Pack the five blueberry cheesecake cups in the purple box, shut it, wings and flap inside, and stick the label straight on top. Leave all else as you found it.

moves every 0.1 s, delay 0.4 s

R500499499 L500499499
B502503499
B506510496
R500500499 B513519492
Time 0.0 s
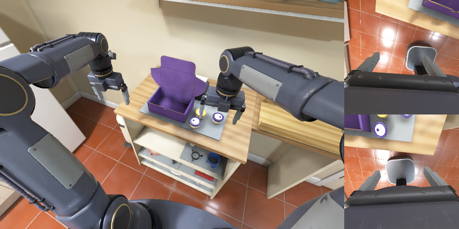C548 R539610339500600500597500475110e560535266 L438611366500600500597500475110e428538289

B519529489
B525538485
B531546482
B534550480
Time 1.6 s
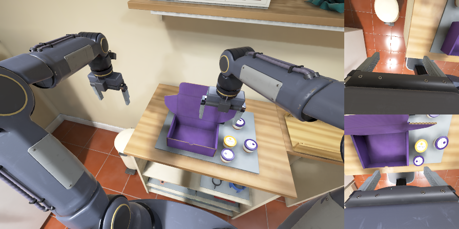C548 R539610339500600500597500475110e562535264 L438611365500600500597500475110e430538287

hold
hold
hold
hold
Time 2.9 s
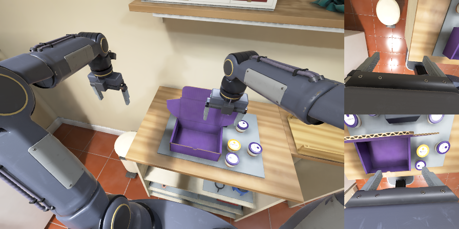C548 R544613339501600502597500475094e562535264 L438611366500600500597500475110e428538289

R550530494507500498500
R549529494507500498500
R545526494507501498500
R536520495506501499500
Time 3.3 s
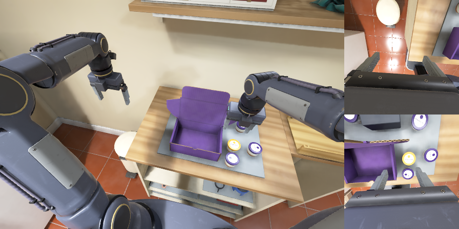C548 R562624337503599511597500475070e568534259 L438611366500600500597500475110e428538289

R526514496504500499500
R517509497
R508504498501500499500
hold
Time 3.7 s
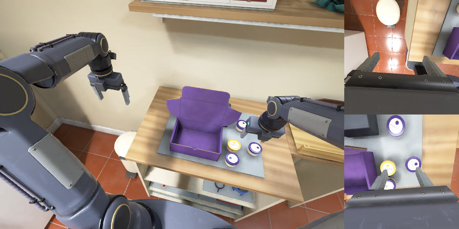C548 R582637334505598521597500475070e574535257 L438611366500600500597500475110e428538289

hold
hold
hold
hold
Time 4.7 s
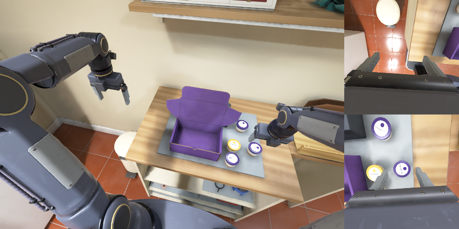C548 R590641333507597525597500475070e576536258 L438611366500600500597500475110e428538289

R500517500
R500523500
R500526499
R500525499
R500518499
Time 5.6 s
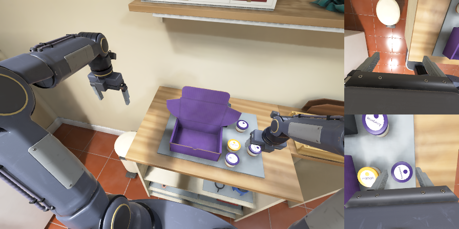C548 R590653334507597525597500475070e577539266 L438611366500600500597500475110e428538289

R500500499500500500483
R500499499
hold
hold
hold
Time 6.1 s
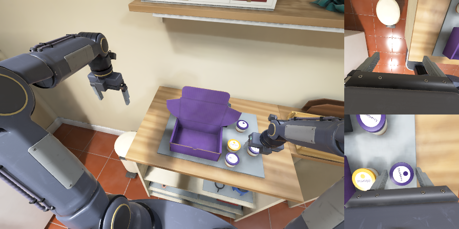C548 R590657334507597525597500475070e577540269 L438611366500600500597500475110e428538289

hold
hold
hold
R500494499 L506499500501503499460
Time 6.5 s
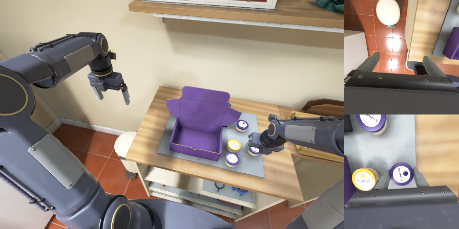C548 R590657334507597525597500475056e577540269 L438611366500600500597500475110e428538289

R500487499 L515499500501508499500
R500478499 L527499501502514498500
R498471500 L538500502503519497500
R492466502 L549500503503524496500
R483464504 L557499504504529495500
R472469508 L557499508504531494500
R462476511 L553499513504531494500
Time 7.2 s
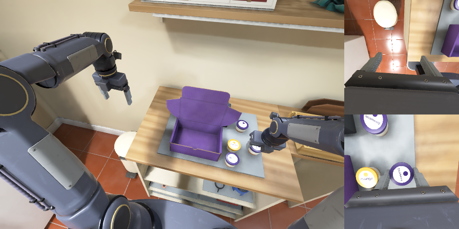C548 R590652333507597525597500475056e577539265 L444611366502600501594499465091e429538289

R452485514 L546499523505531494500
R446491516 L537499532505531495500
R441495517 L528500543505531495500
R443497516 L521502548504530495500
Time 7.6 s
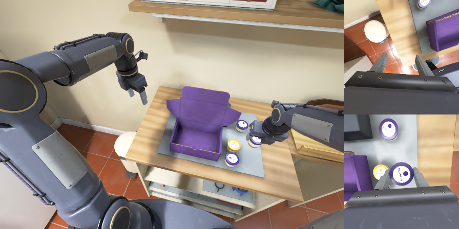C548 R583638336507597525597500475056e574536258 L465611368509599504573496432070e431539294

R448499515 L520507544504526495500
R456500513 L522514533504521496500
R468501508 L525523517503515497500
R477500505 L529532504502510498500
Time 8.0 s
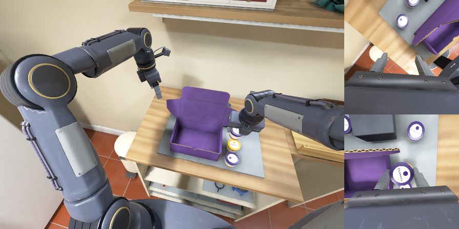C548 R562634342507597525597500475056e566535262 L482611381519598503536496407070e437545309

R488500502 L532538493
L533542486
R500499499 L531540484
L525532487
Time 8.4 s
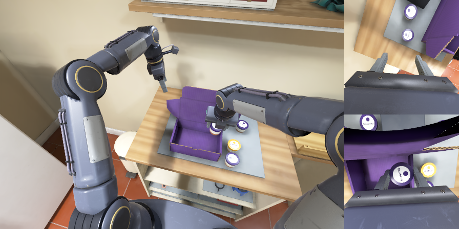C548 R543634348507597525597500475056e557536269 L491617395525597500504499400070e444557324

L518523491
L511514494
L505506496
hold
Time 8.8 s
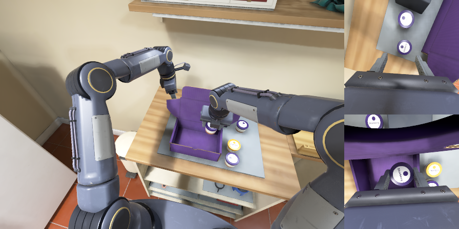C548 R540634349507597525597500475056e556536270 L504634391526597500501500400070e448559327

L500500499
hold
R500500500
R500504501 L499504499
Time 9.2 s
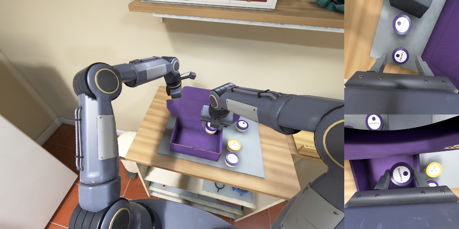C548 R540634349506597525597500475056e556536270 L509641389526597500501500400070e450561328

R501510503 L498510499
R502518505501500500500 L497518499
R502525506 L498523499500501500500
R501531504 L499526499
R501533502 L499525499
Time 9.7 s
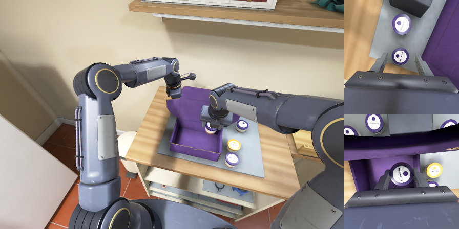C548 R540635350507597525597500475056e555537271 L509642389526597500501500400070e450561328

R500529500 L500519499
R500522499 L500511499
R500514499
R500507499 L500500499
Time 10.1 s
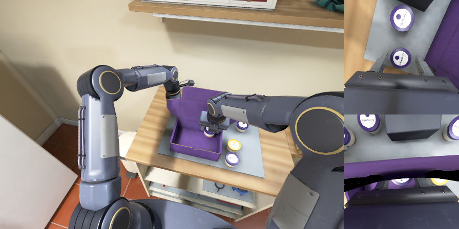C548 R541647352507597525597500475056e553540277 L509652389526597500500500400070e450564331

R500502499
hold
R500500498500500500505 L501499499500500500483
hold
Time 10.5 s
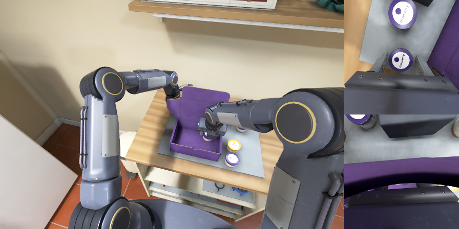C548 R541656352507596526597500475056e551543283 L508657389526597500500500400070e450566332

hold
L500499499
hold
hold
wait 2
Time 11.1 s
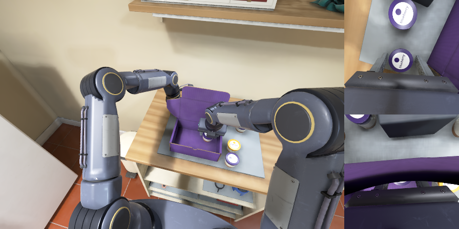C548 R541656352507596525597500475062e550543283 L509657389526597500500500400068e450567332

hold
hold
L500498498
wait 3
R500494499 L500494499
R500487499 L500487499
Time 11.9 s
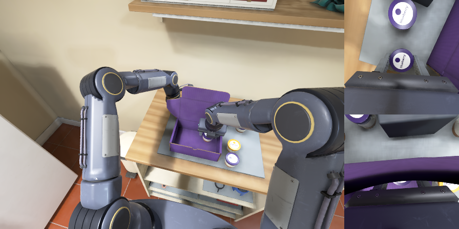C548 R541656352507596526597500475061e550543283 L509657389526597500500500400056e450566332

R500477499 L500476499
R501468499 L498468500
R502460498 L492463503
R504456496500500500509 L483464507
R511462491 L472470512
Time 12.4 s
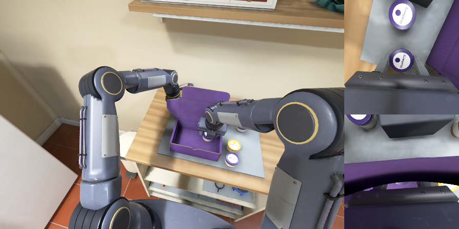C548 R541654352507596525597500475061e551542282 L508654389526597500500500400056e450565331

R520470486 L464477513
R533480478 L460484506500499500500
R542489471 L462489494500497500500
R548495466 L468493477500493500500
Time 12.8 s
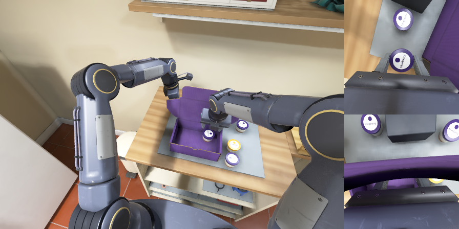C548 R542638351506596526597500475061e555538273 L505641390526597500500500400056e448561328

R550498466 L475496462500488500500
R549500471 L481498450500482500500
R548500479 L483499444500477500500
R544500495 L487499443500474501500
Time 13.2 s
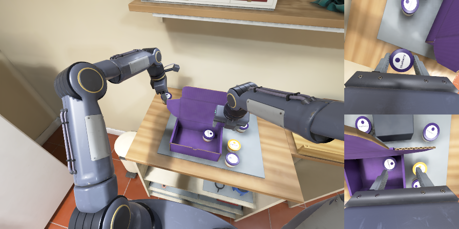C548 R554629343506596526597500475070e564534261 L490634393526597500502500400056e440558324

R539500512 L491500446499472501500
R535500531 L501500454499471500500
R530499544 L514500467500472499500
R527501551e497514550 L531501480500471500500
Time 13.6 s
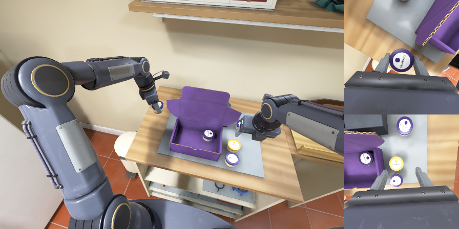C548 R574629332506596526597500475070e573534249 L481633375525596507526500403056e432545307

R521504549 L544501491499471500500
R509510543 L554501498499471500500
R497515536 L555501502499472500500
R484519525 L549500503500476500500
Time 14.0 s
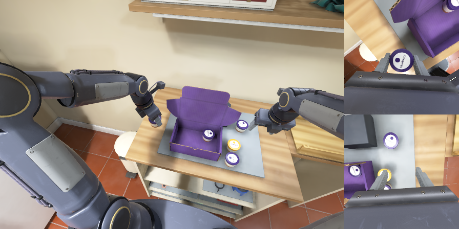C548 R589629343506597525597500475070e575536259 L481633356520596517562500422056e431537290

R478520516 L541500502500480499500
R478517509 L529500501500486499500
R484512504 L517500500500491499500
R491506501 L508499500
